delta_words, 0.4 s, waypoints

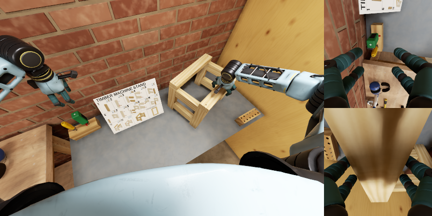R 383 550 475, 31 90 31, -70 0 71, 78, tips 19 -47 131, 19 47 131, -19 47 131, -19 -47 131. L -423 396 294, -22 97 8, 48 18 -86, 50, tips 19 33 131, 19 -33 131, -19 -33 131, -19 33 131. Base. Camera 1596, 0 86 51, 100 0 0

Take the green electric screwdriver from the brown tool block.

R left 1 up 44 away 1 close 1t500500500i500499500m500500500r500500500 L left 22 down 33 away 5 tipnear 2 cw 7 tipright 2 open 1t500501500i500500500m500500500r500500500 B500500500
